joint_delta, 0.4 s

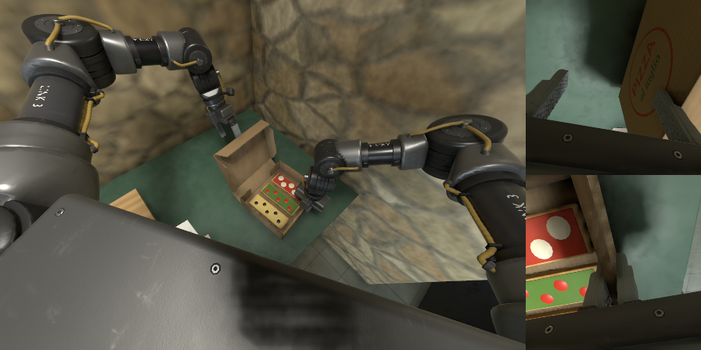R joints 83 6 -116 102 -65 -12 30, 421 -63 40, 0 0 -100, -42 -91 0, 9. L joints 99 40 -110 86 -69 27 -67, 546 280 203, -15 -31 -94, -39 -85 34, 101. Torso joints 780. Base. Head 17 57. Camera 118 20 683, 52 16 -84, 29 -96 0

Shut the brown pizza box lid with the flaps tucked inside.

R550565524620501487540524 L429492496463552488478509 B500500500 E499500
